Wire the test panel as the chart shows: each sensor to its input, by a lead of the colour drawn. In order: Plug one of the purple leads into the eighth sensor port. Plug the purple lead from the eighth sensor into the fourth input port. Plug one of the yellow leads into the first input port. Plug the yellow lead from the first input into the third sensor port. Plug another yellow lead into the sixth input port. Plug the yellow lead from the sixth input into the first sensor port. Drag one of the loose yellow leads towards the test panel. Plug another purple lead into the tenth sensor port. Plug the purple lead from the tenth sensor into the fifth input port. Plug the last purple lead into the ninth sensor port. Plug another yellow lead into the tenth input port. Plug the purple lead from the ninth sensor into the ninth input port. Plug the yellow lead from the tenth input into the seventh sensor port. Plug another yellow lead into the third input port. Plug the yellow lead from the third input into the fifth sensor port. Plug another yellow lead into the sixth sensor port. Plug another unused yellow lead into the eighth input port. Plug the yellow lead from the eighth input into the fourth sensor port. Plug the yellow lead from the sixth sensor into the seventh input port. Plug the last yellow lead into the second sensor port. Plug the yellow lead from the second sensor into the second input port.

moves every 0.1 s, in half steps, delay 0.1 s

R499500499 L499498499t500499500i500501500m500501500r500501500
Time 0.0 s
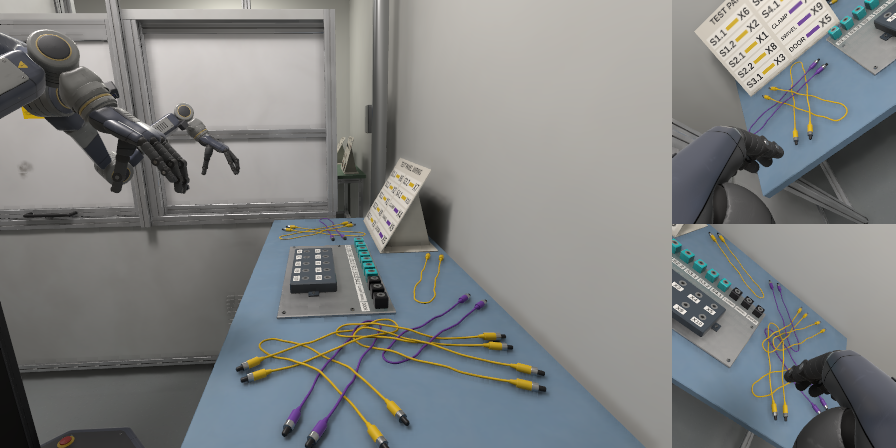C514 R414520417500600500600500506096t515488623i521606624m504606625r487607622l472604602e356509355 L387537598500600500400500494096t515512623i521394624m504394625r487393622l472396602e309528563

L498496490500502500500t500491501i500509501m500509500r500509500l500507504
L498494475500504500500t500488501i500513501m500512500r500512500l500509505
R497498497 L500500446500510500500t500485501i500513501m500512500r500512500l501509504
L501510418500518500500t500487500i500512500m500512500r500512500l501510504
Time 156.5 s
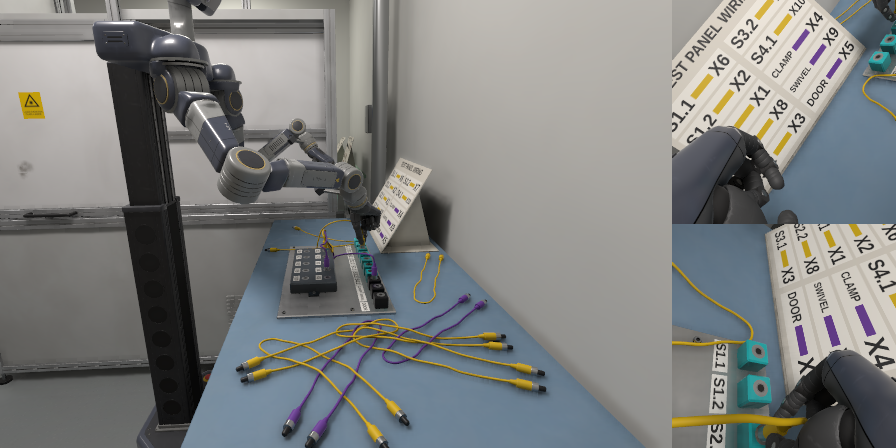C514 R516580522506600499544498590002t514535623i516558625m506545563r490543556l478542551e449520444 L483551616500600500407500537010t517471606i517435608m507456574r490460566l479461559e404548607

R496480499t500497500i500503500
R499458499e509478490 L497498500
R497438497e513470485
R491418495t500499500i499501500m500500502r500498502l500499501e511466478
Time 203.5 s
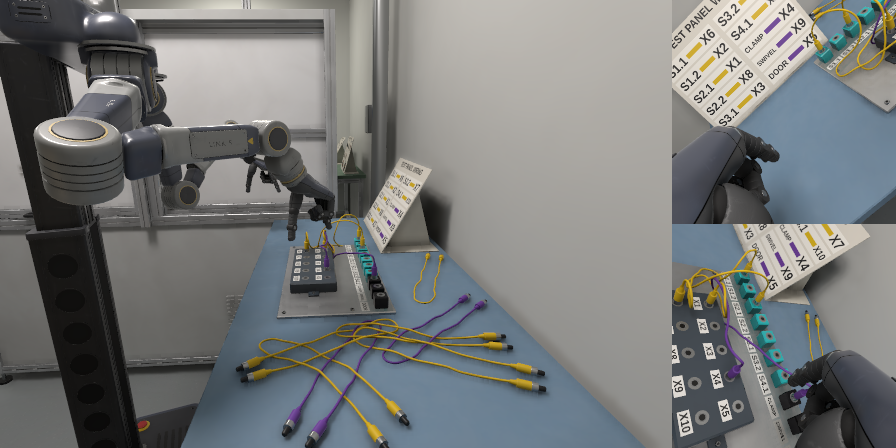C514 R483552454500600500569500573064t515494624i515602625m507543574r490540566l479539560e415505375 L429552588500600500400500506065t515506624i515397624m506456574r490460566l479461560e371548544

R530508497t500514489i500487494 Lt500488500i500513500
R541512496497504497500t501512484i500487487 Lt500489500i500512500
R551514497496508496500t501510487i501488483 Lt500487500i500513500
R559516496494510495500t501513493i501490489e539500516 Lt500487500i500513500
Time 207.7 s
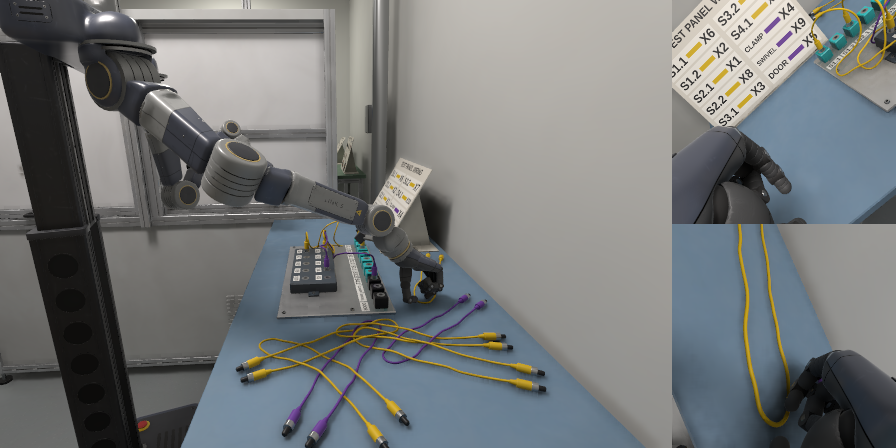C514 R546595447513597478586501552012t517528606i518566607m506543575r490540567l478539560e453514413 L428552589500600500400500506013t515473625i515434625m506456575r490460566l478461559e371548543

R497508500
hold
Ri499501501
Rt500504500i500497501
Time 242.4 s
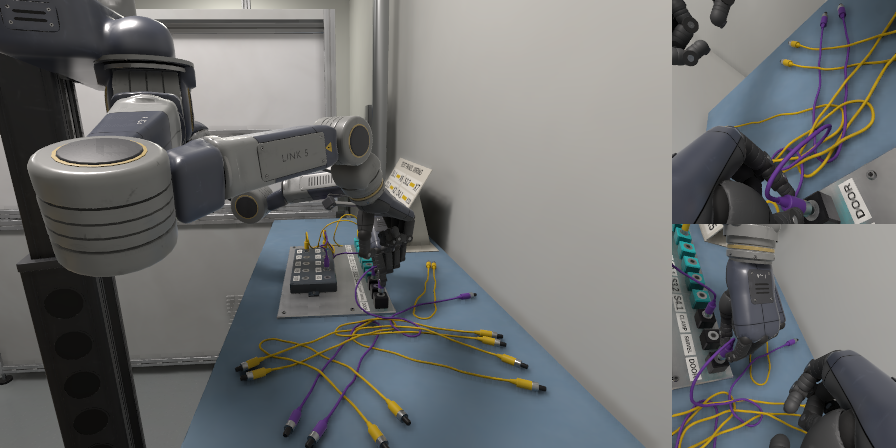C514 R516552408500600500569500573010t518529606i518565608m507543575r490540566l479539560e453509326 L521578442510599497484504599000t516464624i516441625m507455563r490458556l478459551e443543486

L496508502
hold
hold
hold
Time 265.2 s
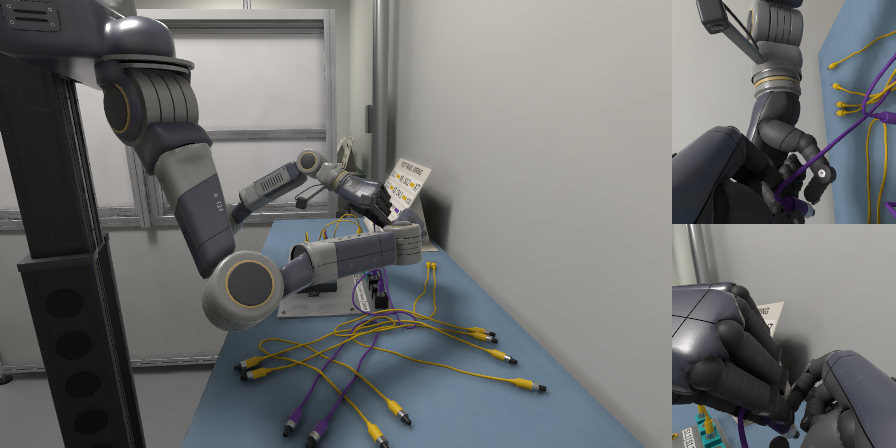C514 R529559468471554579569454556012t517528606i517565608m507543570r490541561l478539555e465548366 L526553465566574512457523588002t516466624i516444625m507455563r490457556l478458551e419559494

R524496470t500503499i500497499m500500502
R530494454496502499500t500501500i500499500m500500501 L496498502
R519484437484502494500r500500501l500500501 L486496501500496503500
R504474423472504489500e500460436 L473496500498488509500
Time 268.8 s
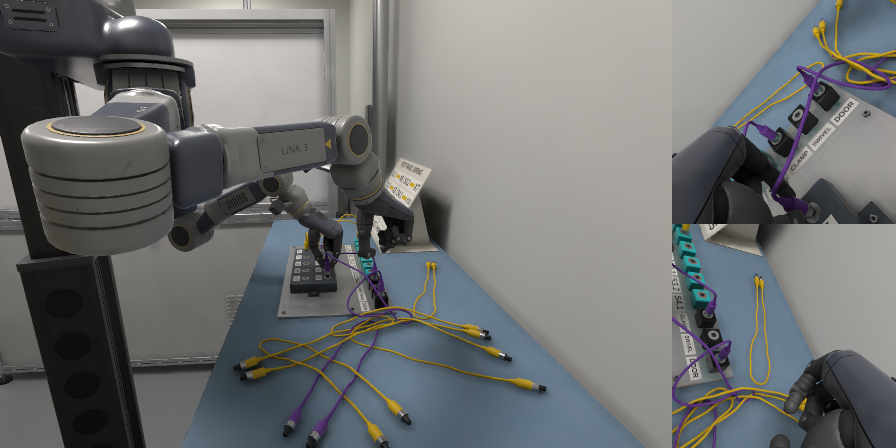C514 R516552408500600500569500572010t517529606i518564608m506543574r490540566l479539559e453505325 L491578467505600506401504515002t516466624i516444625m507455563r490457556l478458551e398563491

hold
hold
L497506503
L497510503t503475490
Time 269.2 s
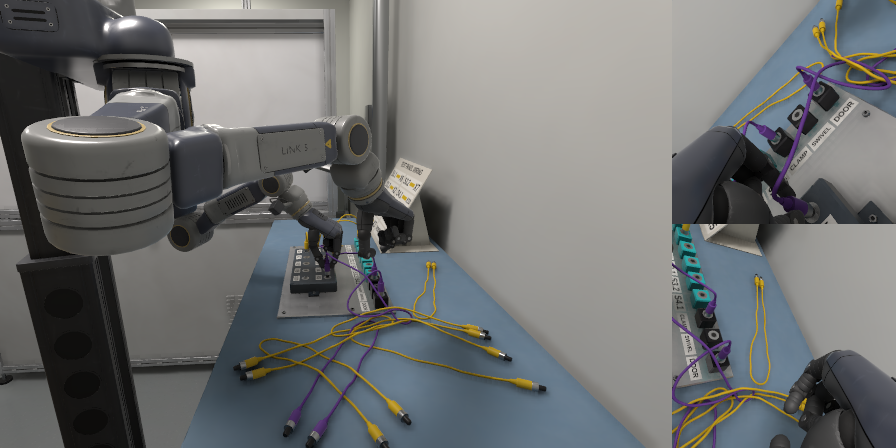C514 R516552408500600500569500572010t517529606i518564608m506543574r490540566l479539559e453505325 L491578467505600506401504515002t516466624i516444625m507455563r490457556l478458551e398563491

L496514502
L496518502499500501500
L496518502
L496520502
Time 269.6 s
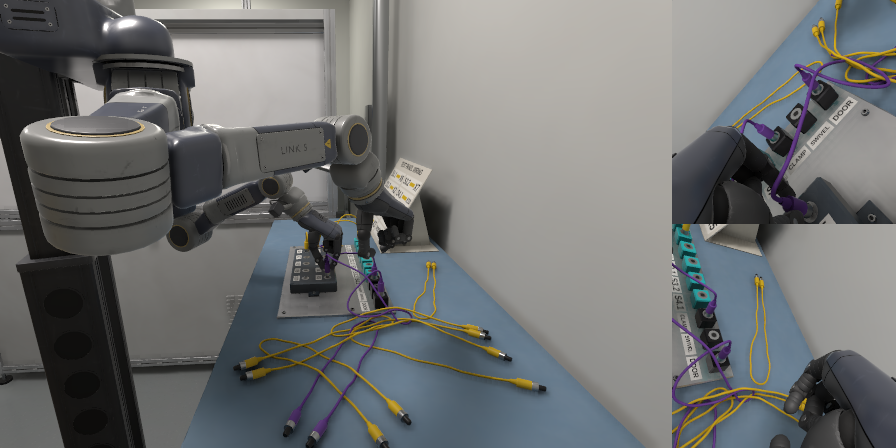C514 R516552408500600500569500572010t517529606i518564608m506543574r490540566l479539559e453505325 L491579467505600506401504515002t515466624i516444625m507455563r490457556l478458551e397563491

L496522502
L495524503
hold
hold
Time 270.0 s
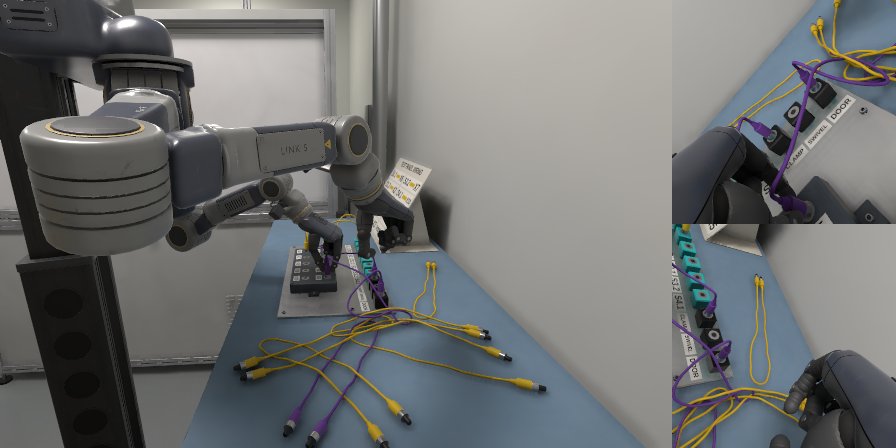C514 R516552408500600500569500572010t517529606i518564608m506543574r490540566l479539559e453505325 L491580467505600505401504515001t515466624i516444625m507455563r490457556l478458551e396563492

hold
hold
hold
hold
R500492503 L496510502
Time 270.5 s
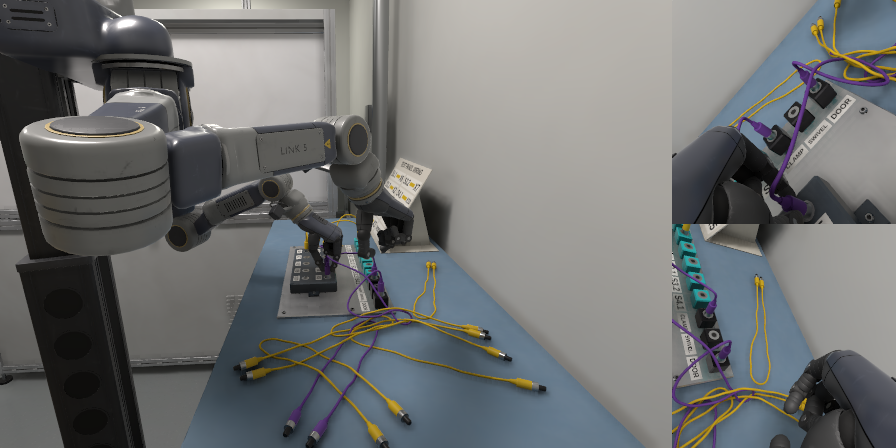C514 R516552408500600500569500572010t517529606i518564608m506543574r490540566l479539559e453505325 L491580467505600505401504515001t515466624i516444625m507455563r490457556l478458551e396564492

R500488503 L496506502t503481493i503519492
R499496501 L496506502t501494498i501507498
R497508503 L496504502t500501500i500499500
L495494503t500502500i500498500
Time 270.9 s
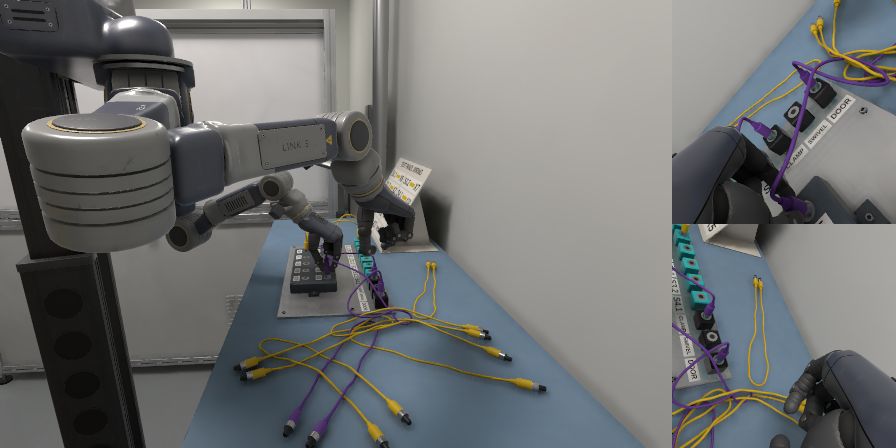C514 R516551408500600500569500573010t517529606i518564608m506543574r490540566l479539559e453504325 L491580467505600505401504515002t515466624i516443626m507455563r490457556l478458551e397564491

L496476502t500503500i500497500
R497498500 L499450501t500504500i500497499
L497426500t500502500i499495499m500502503r500502504l500502503
L499402504500506500500i499496500m500501504r500501504l500501503
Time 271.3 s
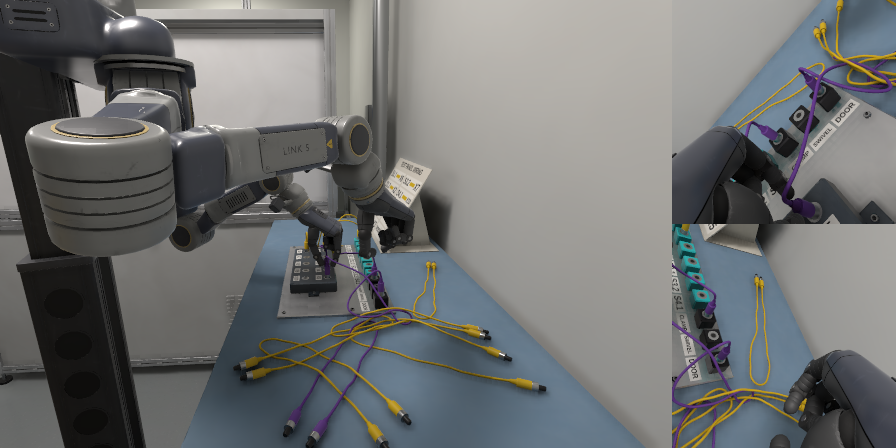C514 R516552408500600500569500572010t517529606i518564608m506543574r490540566l479539559e453505325 L491575467504600505401503515007t515469624i516440626m507455563r490457556l478458551e399563491

L502388510499516501500m500501508r500502507l501502505
L508392518496532504500r500500504l501501503e597472484
L511408523495544506500m500500503r500500503
L510434525495544506500m500500502r500500502l500500502
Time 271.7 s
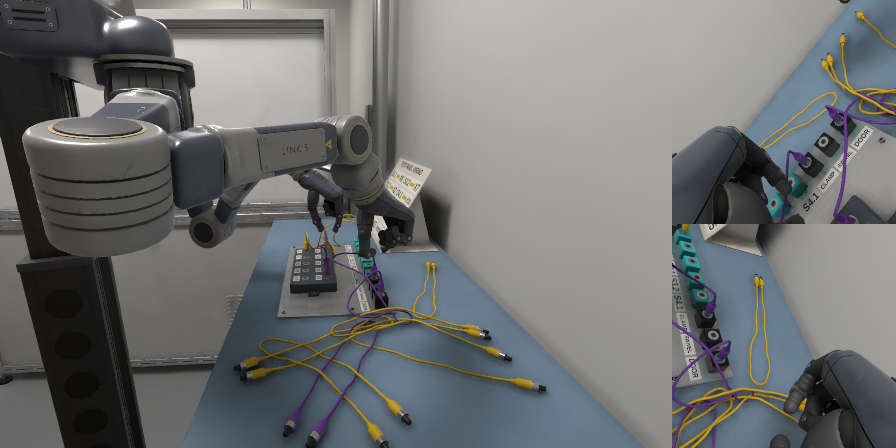C514 R516552408500600500569500572010t517529606i518564608m506543574r490540566l479539559e453505325 L492552469504600503404503528009t515470624i515435626m507457570r490459562l478460556e416559488

L509456524498538506500m499500502r500500502
L507474519499526504500r500500502l500500502
L505484515499514501500m500500502l500500502
L502492510r500501501
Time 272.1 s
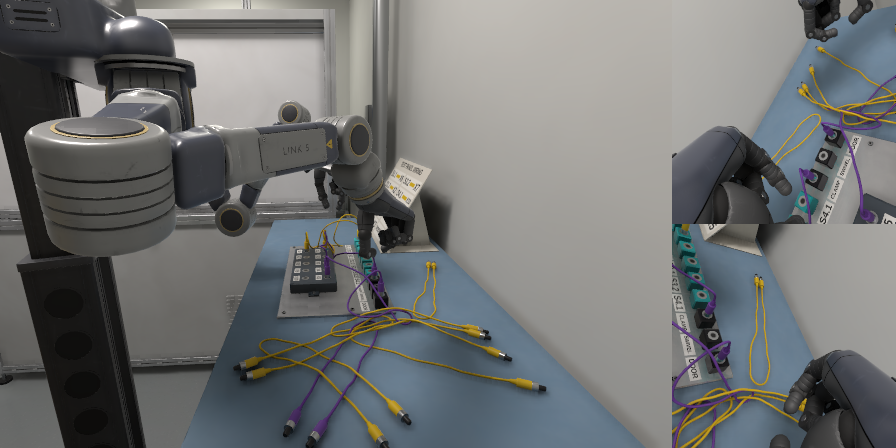C514 R516552408500600500569500572010t517529606i518564608m506543574r490540566l479539559e453505325 L494542473500600501415500553009t515470624i515435626m506457573r490459565l478460558e430553490

Lr500501501
Lm500499501l501501501
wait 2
L497500500
L497502500
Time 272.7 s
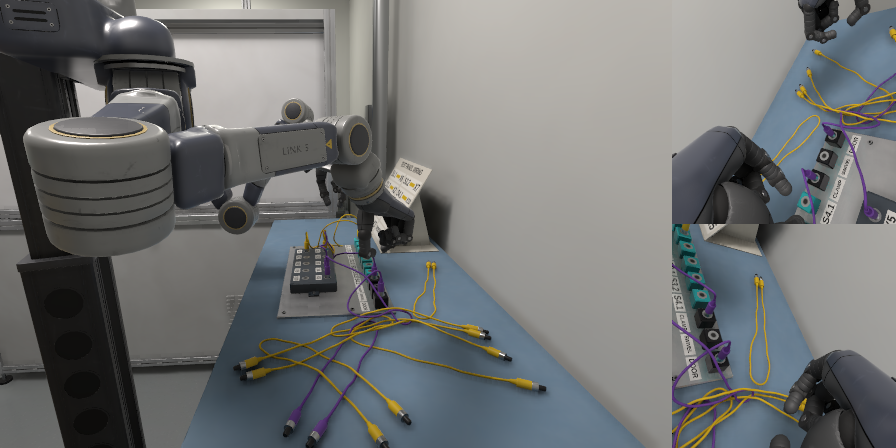C514 R516552408500600500569500572010t517529606i518564608m506543574r490540566l479539559e453505325 L495541475500600500417500555009t515470624i515435626m507456575r490460566l479461560e432552490

L497502500
hold
L497500500
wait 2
B500502497
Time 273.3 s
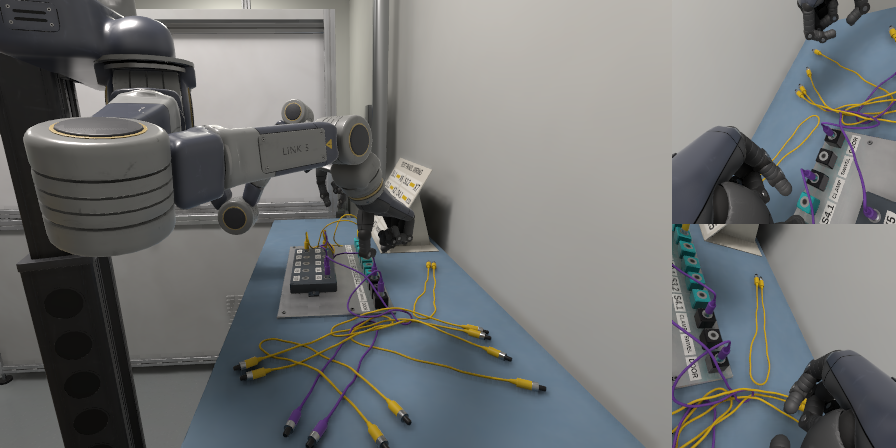C514 R516552408500600500569500572010t517529606i518564608m506543574r490540566l479539559e453505325 L495541474500600500417500555009t515470624i515435626m507456575r490460566l479461560e431552490

B498507488
B496514475
B494521462
B493527451
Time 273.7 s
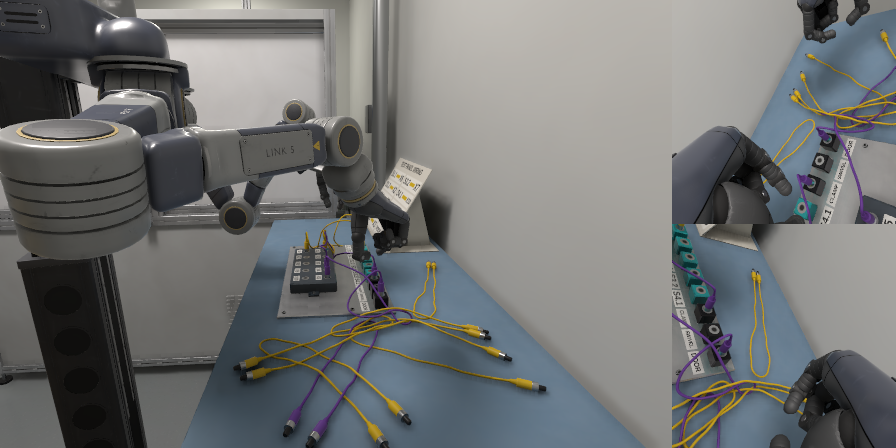C514 R512552404500600500573500569010t517529606i518564608m506543574r490540566l479539559e447505325 L495541472500600500420500559009t515470624i515435626m507456575r490460566l479461560e431552491

B492533442
B491537435
B491540430
B491541426
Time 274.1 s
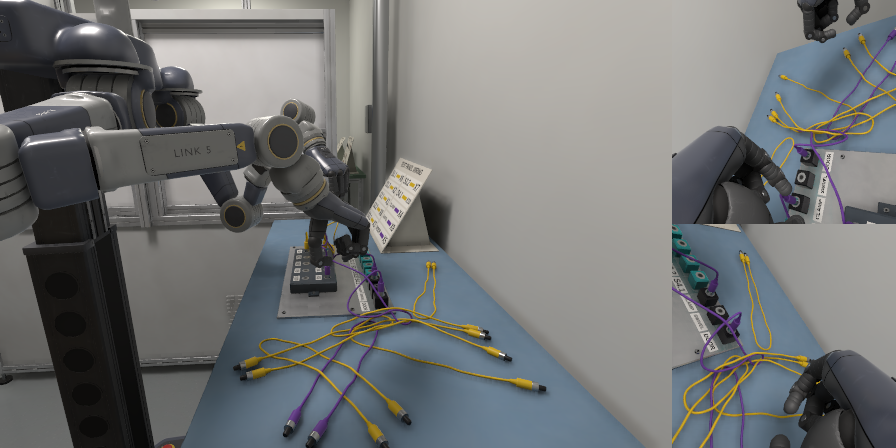C514 R498552397500600500583500556010t517529606i518564608m506543574r490540566l479539559e419505329 L491541467500600500430500571009t515470624i515435626m507456575r490460566l479461560e432552496

B491541426
B491540428
B491538432
B491535439
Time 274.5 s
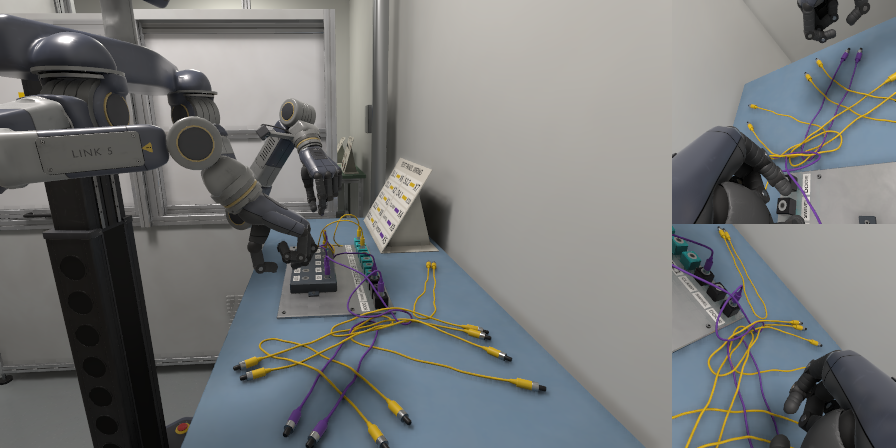C514 R474552390500600500594500534010t517529606i518564608m506543574r490540566l479539559e385505342 L485541458500600500450500587009t515470624i515435626m507456575r490460566l479461560e435552501

B492530448
B494523458
B496516470
B498509483
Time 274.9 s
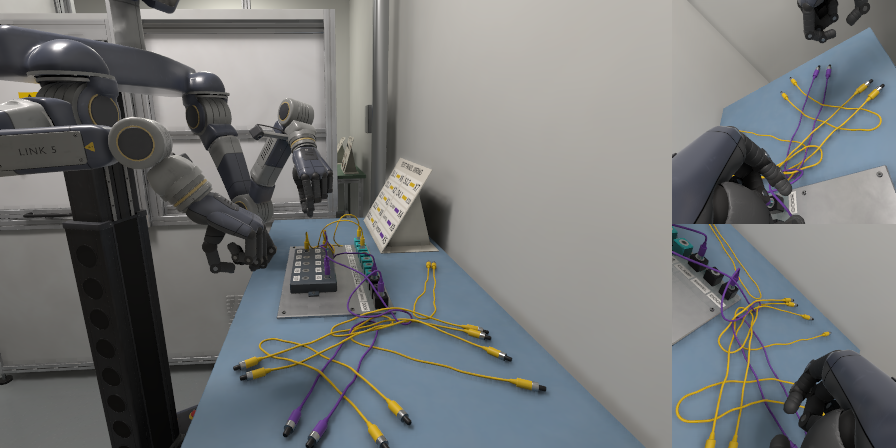C514 R459552389500600500598500519010t517529606i518564608m506543574r490540566l479539559e362505356 L480541455500600500464500593009t515470624i515435626m507456575r490460566l479461560e437552504

hold
hold
hold
hold
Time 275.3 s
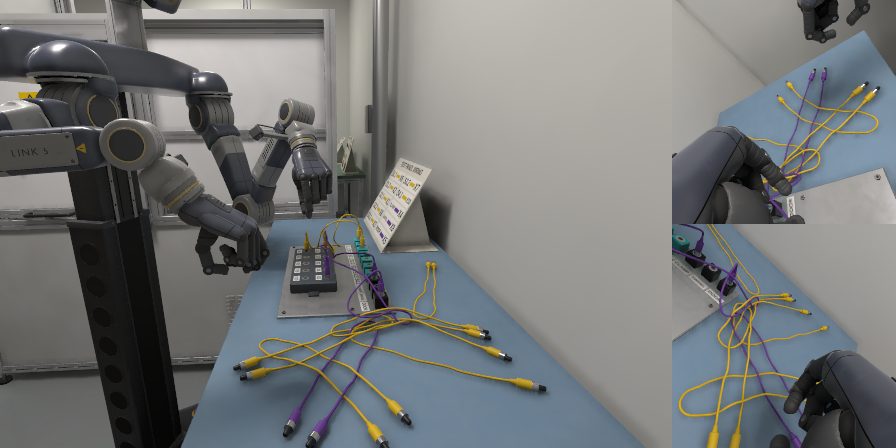C514 R458552388500600500598500518010t517529606i518564608m506543574r490540566l479539559e358505359 L480541454500600500465500594009t515470624i515435626m507456575r490460566l479461560e438552505

hold
hold
hold
hold
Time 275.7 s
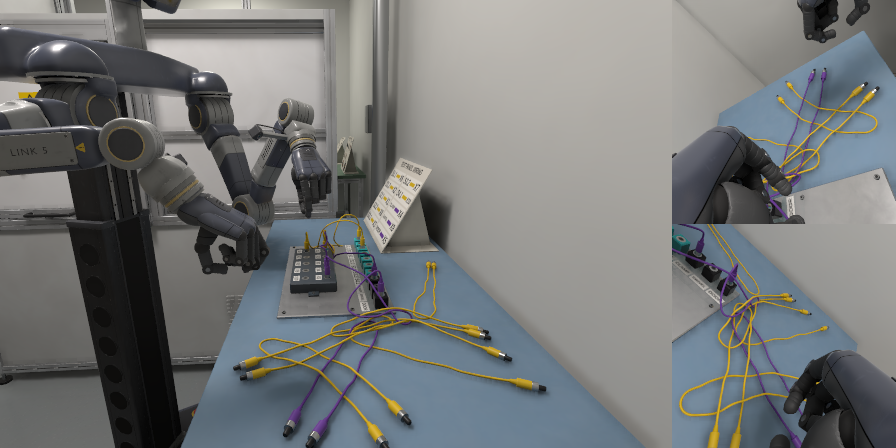C514 R457552388500600500598500518010t517529606i518564608m506543574r490540566l479539559e358505359 L480541454500600500465500594009t515470624i515435626m507456575r490460566l479461560e438552505

R508504491500504500500
R520510480500508500500
R537520464500518500500
R552528447500530500500
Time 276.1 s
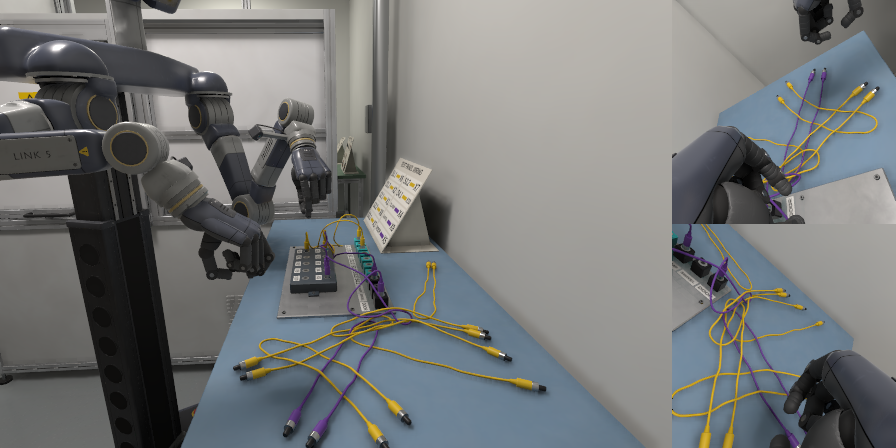C514 R461554385500600500599500513010t517529606i518564608m506543574r490540566l479539559e360506358 L480541454500600500465500594009t515470624i515435626m507456575r490460566l479461560e438552505

R561536437499540499500
R567542431499546499500e559522496
R568548429499546499500e565524499
R567554431499544499500e568528504
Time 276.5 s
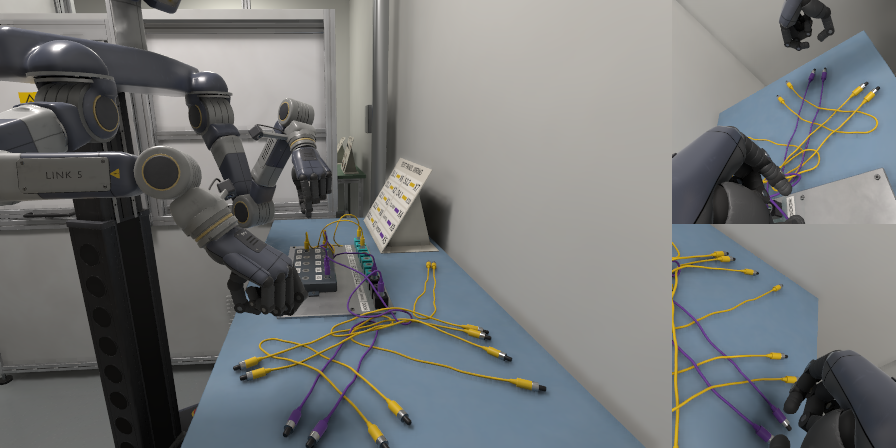C514 R475563370500600501598500482010t517529606i518564608m506543574r490540566l479539559e370510357 L480541454500600500465500594009t515470624i515435626m507456575r490460566l479461560e438552505

R560556438499540499500
R551556446497532500500
R539556459499522499500
R527552473499512499500
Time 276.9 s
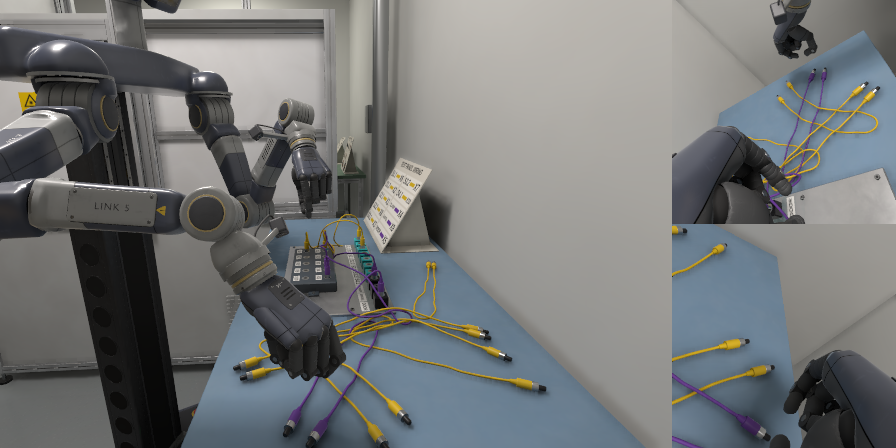C514 R487574357499600501591501459010t517529606i518564608m506543574r490540566l479539559e384517359 L480541454500600500465500594009t515470624i515435626m507456575r490460566l479461560e438552505

R512538487
R504524496
hold
hold
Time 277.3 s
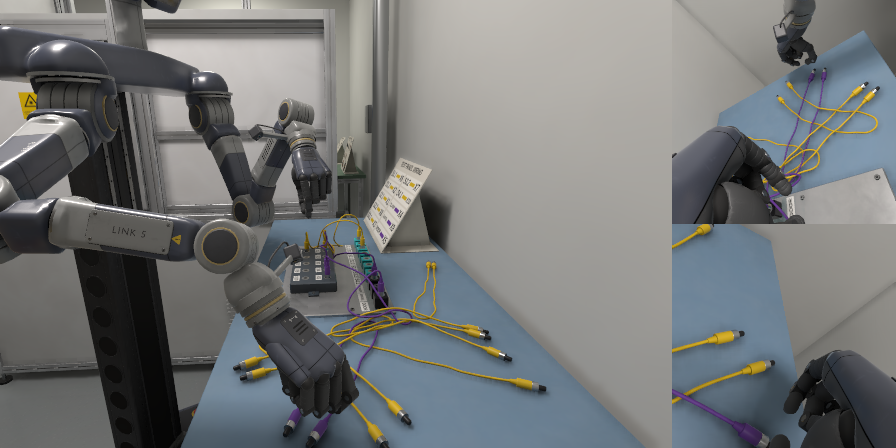C514 R491584353499600500589501454010t517529606i518564608m506543574r490540566l479539559e389521361 L480541454500600500465500594009t515470624i515435626m507456575r490460566l479461560e438552505

R499498504
hold
R497498500
R492498491e497490495
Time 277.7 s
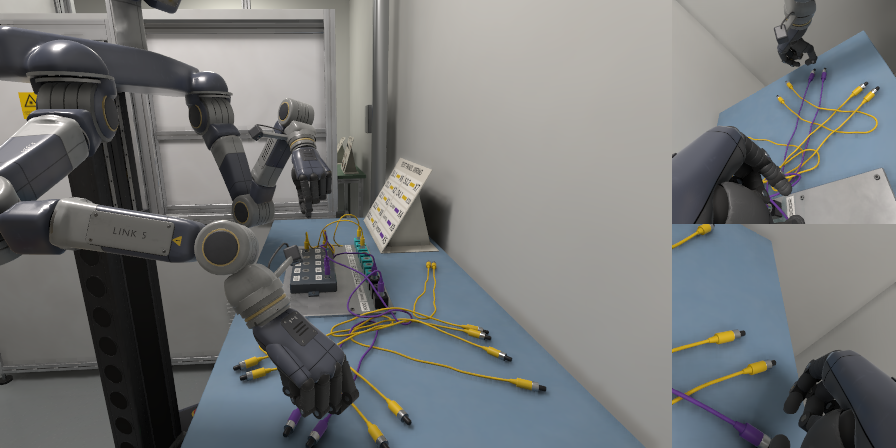C514 R491584353500600500589500454010t517529606i518564608m506543574r490540566l479539559e389521361 L480541454500600500465500594009t515470624i515435626m507456575r490460566l479461560e438552505

R486498482
R485496478
R486500480
R488510484
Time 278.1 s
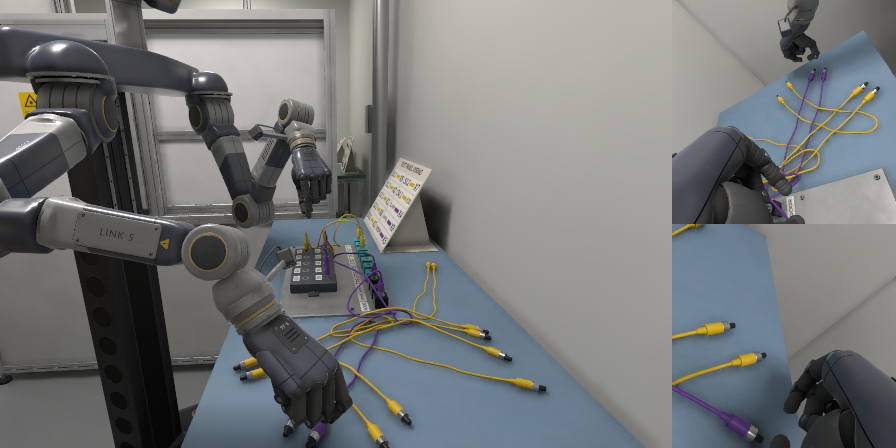C514 R488583349500600500589500454010t517529606i518564608m506543574r490540566l479539559e387520360 L480541454500600500465500594009t515470624i515435626m507456575r490460566l479461560e438552505

R488522489
R493534496
R497540500
R500538503
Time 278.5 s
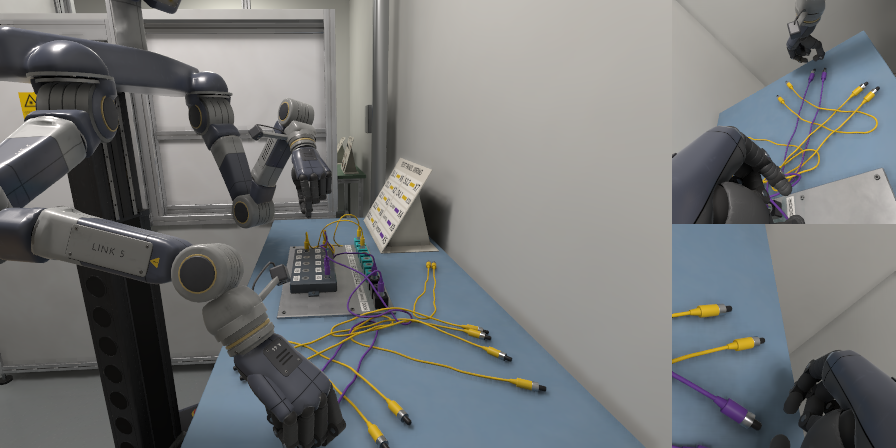C514 R486590347500600500589500454010t517529606i518564608m506543574r490540566l479539559e385522361 L480541454500600500465500594009t515470624i515435626m507456575r490460566l479461560e438552505

R500532503
R499524501e506508505
R497514503e506502502
R502506507e506502502
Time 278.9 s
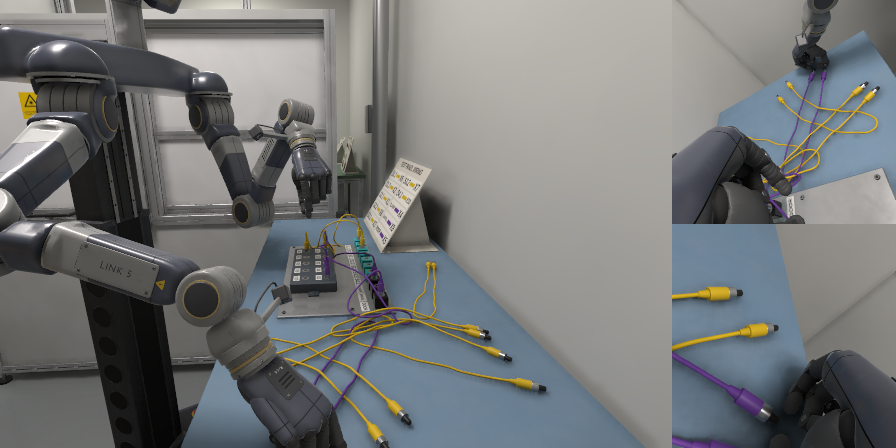C514 R487597346500600500589500454010t517529606i518564608m506543574r490540566l479539559e387525363 L480541454500600500465500594009t515470624i515435626m507456575r490460566l479461560e438552505

R504502511e506504502
R505500518e509504502
R509500524e510504504
R509500524e512504505
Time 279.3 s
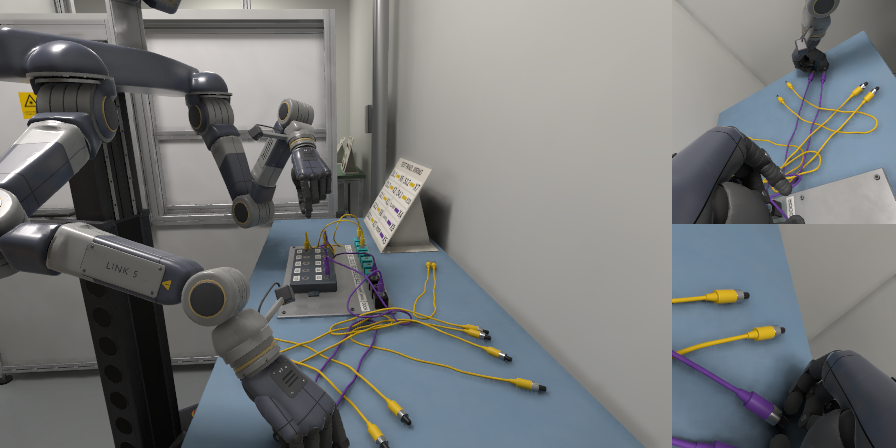C514 R488597349500600500589500454010t517529606i518564607m506543574r490540566l479539559e388526364 L480541454500600500465500594009t515470624i515435626m507456575r490460566l479461560e438552505

R508500521i500501501e510504504
R505502515e510504504
R502504507t501501500e504504504
R499506504e503502503
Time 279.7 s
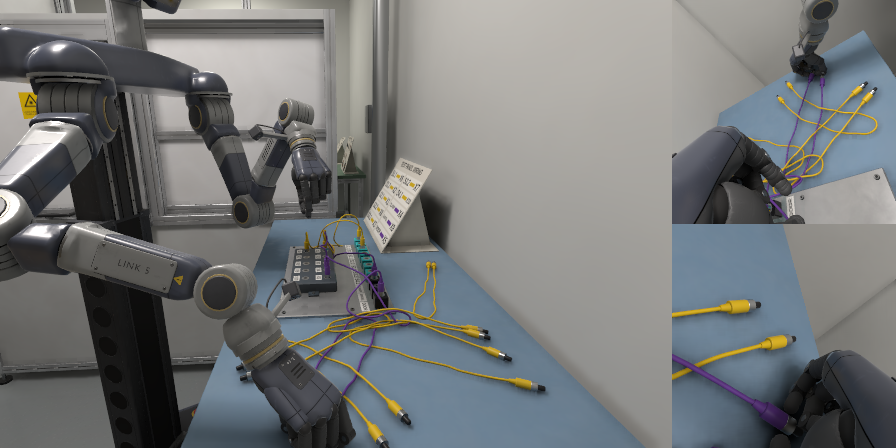C514 R490597352500600500589500454010t517529606i518564607m506543574r490540566l479539559e389527364 L480541454500600500465500594009t515470624i515435626m507456575r490460566l479461560e438552505

Re504500501
Rt500500501
Rt500504500i500497501
Ri500496501
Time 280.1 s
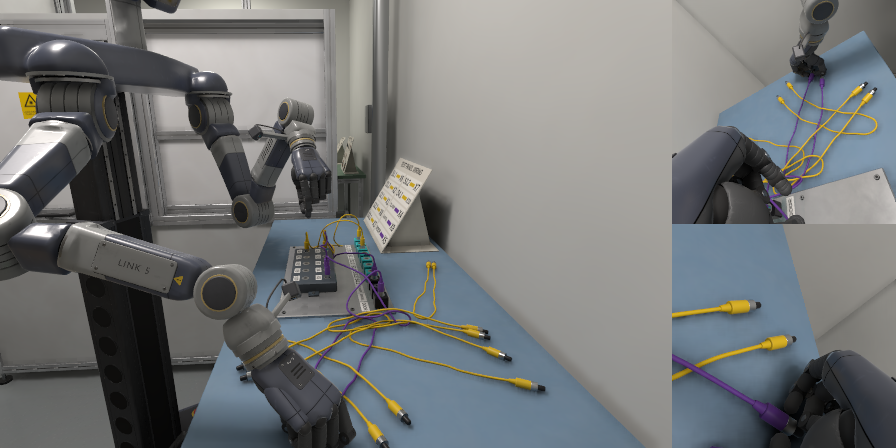C514 R490597352500600500589500454009t518530606i518564607m506543574r490540566l479539559e389527364 L480541454500600500465500594009t515470624i515435626m507456575r490460566l479461560e438552505

Rt500504500
Ri500496501
Ri500496501
Rt500498500i500500501
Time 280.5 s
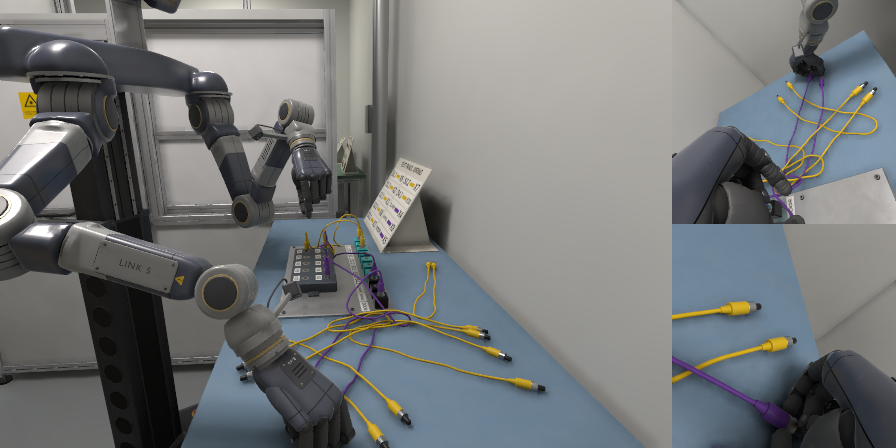C514 R490597352501600500589500454003t517534606i518560607m506543574r490540566l479539559e390527364 L480541454500600500465500594009t515470624i515435626m507456575r490460566l479461560e438552505

Rt500501499i500498499m500500499r500500499l500500499
Rt501505497i501496497m500500497r500500497l500500497
Rt501506497i501494497l501500497
Rm500500497r500500497
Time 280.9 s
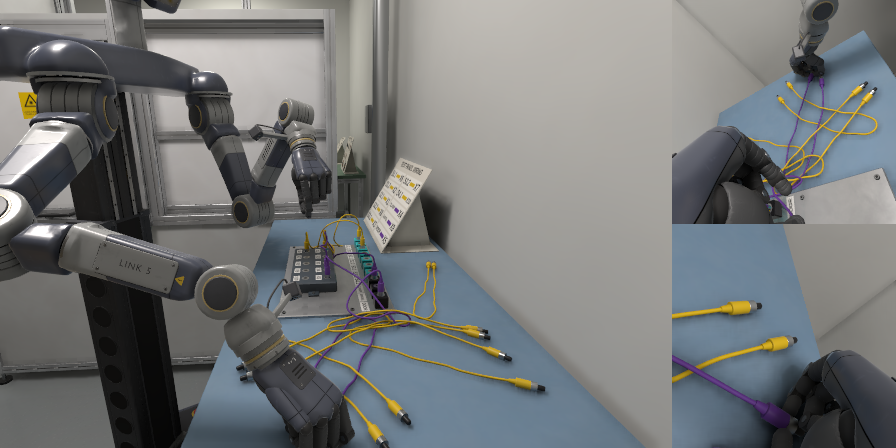C514 R490597352500600500589500454002t517534605i518559606m506543572r490540564l478539557e390527364 L480541454500600500465500594009t515470624i515435626m507456575r490460566l479461560e438552505

Rt501506498i501494499m500500497r500500497l501501498
Rm500500497l501500498
R496502502m500500497r500500497l500500498
R496496502m500500497l500500498
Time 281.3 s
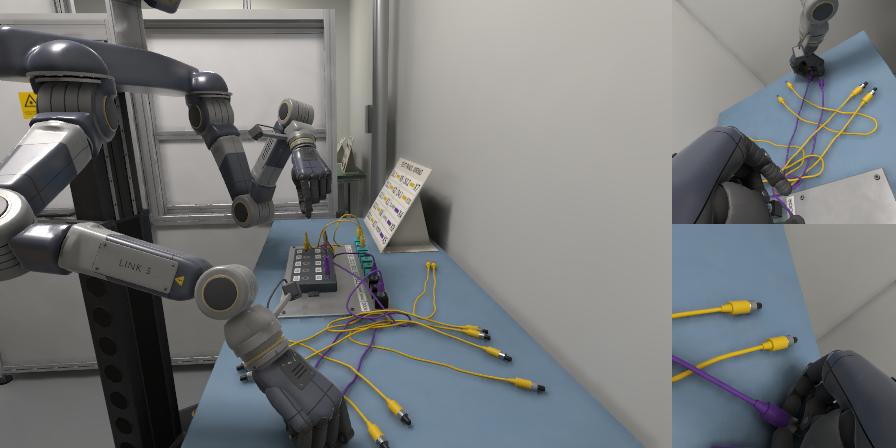C514 R490597352500600500589500454001t518535605i519559606m506543568r490540561l479540555e390527364 L480541454500600500465500594009t515470624i515435626m507456575r490460566l479461560e438552505

R496488502t501506497i501494498m500500497r500501497l500500498
R499476501
R499466501t501507497i501493497m500501498r500501498l500501498
R499462501
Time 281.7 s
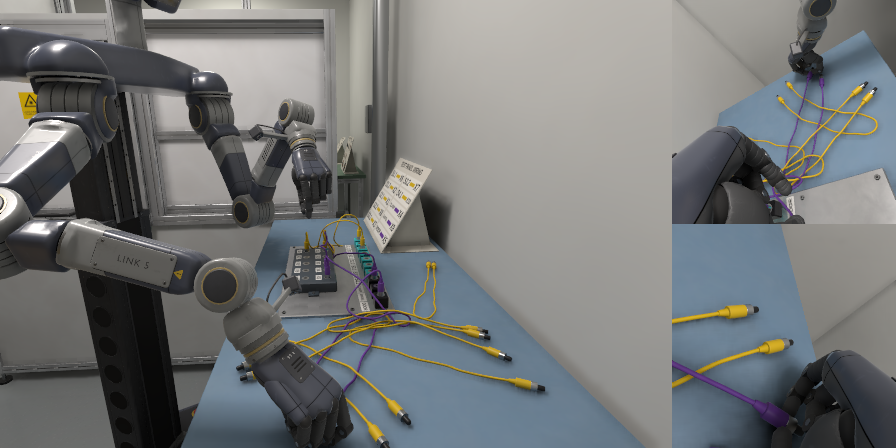C514 R490594352500600500589500454001t518535605i519559607m506543565r490541558l479540553e389526364 L480541454500600500465500594009t515470624i515435626m507456575r490460566l479461560e438552505

R499464501
R499478501m500501499r499501499l500501499
R499492501
hold
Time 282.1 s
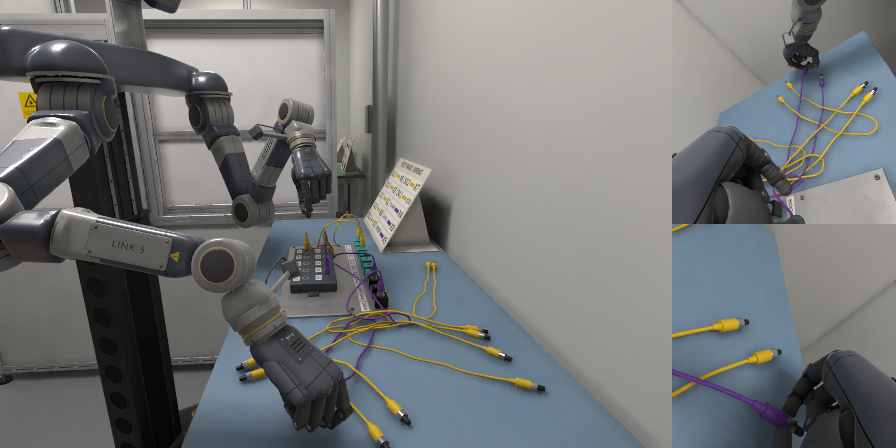C514 R490589352500600500589500454002t518535606i518558607m506545563r490542557l478541551e388524362 L480541454500600500465500594009t515470624i515435626m507456575r490460566l479461560e438552505

hold
R497484503t501511495i502490495r500501500 L499490499t500502501i500498500
R498468509500500497500t501513494i502488494e497486492 L499482492501504496500
R498454520502494491500i502487493e482484490 L502480480501512487500
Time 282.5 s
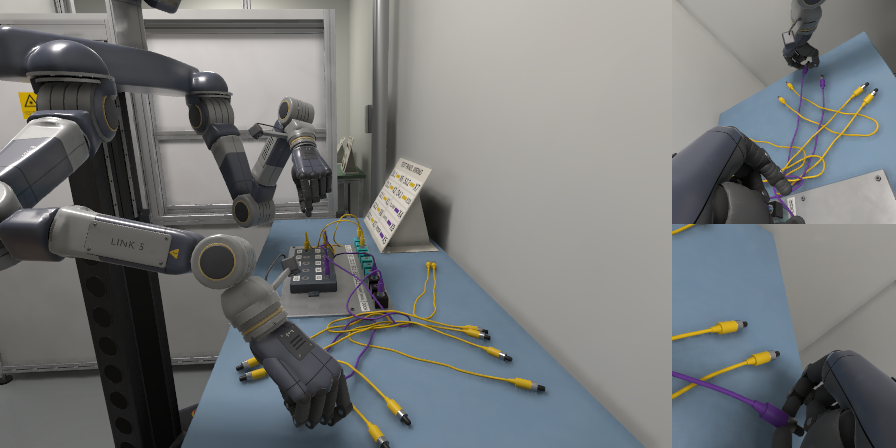C514 R490586352500600500589500454001t518535605i518558607m506545563r490542556l478542551e388523362 L480540453501600500466500594011t514471624i515435626m507456575r490460566l479461560e438552504

R499446534507484483500e470490492 L502482470500520476500
R501444547514472472500e454500497 L501486463499528467500
R502448555521462465500 L500490460498532463500
R501458557525460463500t505513493 L503494460495532461500
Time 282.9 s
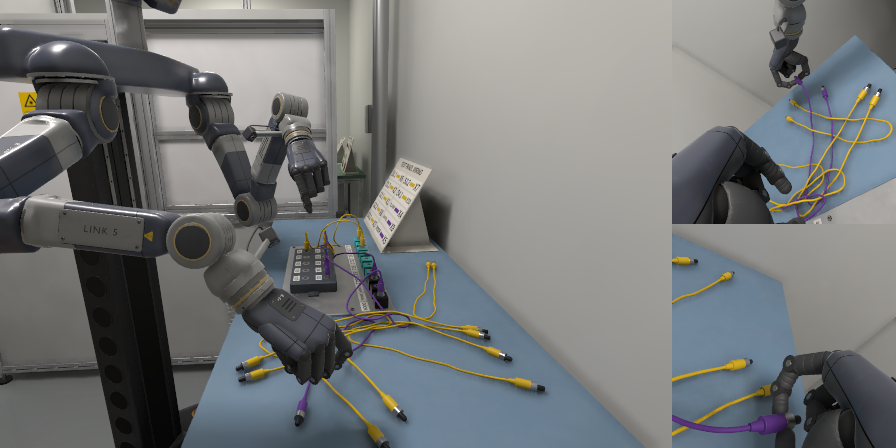C514 R491575361515598509594488468000t515536605i527555607m506545563r490543556l478542551e381521361 L482537446520598499483505598012t514472625i515434626m507456575r490460566l479461560e440550502

R502466552526462464500 L503498463493532462500
R506470553528462466500 L505502464491534462500
R508472558533458465500t506513493i494489492 L508504464486536461500
R508476563538456467500 L509506463483536461500
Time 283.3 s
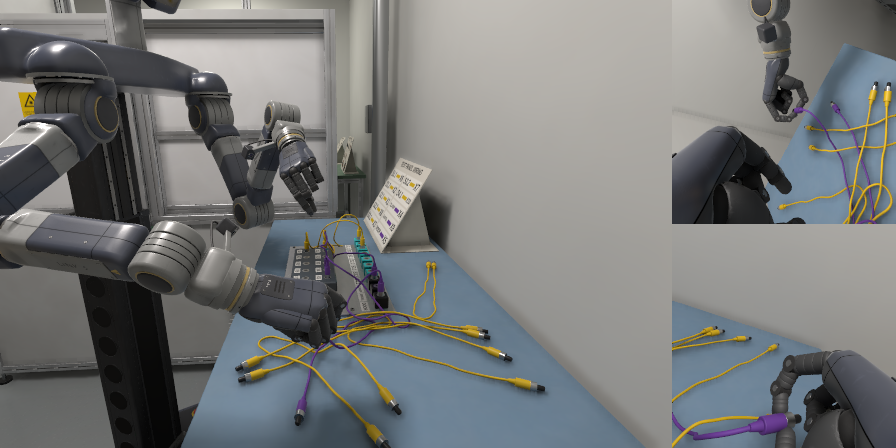C514 R492568373533587535594467492000t515537605i527556607m506545563r490543556l478542551e374528364 L484536436546588485511511599012t514472625i515434626m507456575r490460566l479461560e438552505

R510476565538458469500 L509510460481534464500
R513480570538460475500t505513494i500487493 L510514458479534466500
R514482574538462481500 L512516460478534467500
R513484576535468485500e560508516 L513520461481528473500
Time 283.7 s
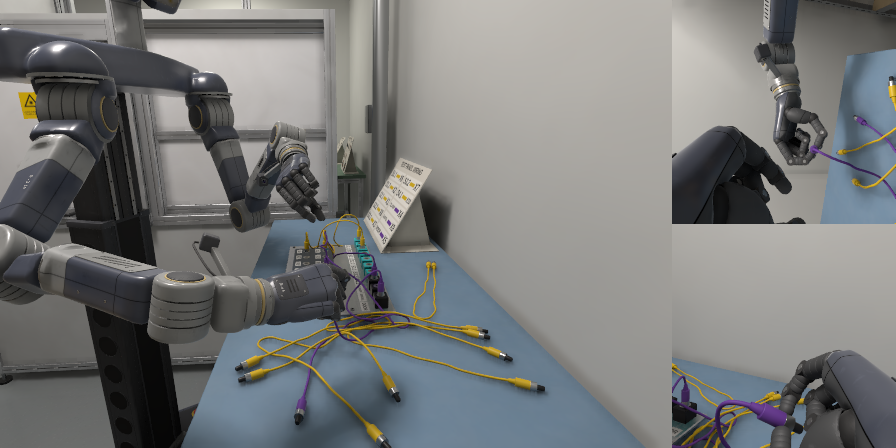C514 R495562389533565569585448508001t519536606i524557608m506545563r490543556l478542551e382541374 L487538425560569460540518590012t514472625i515434626m507456575r490460566l479461560e434556511

R512488574528474490500i496486490 L513522464483522480500
R510490567517484493500t504512493r500501499 L512524468488516487500
R508492558507492498500t504509495i496490493 L511526472494508492500
R504494544503498500500t503509496i500492496 L507520480
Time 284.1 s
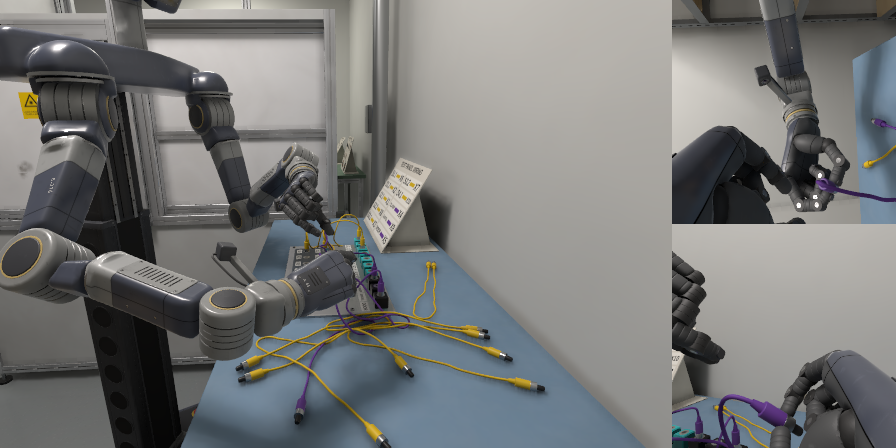C514 R498559404525549583580440512001t520535606i519558607m506545563r490543556l478542551e392543378 L490543417561556444555520581012t514472625i515434626m507456575r490460566l479461560e432557513

R502498531 L504514490
R501498517 L500508497
R499498507
hold
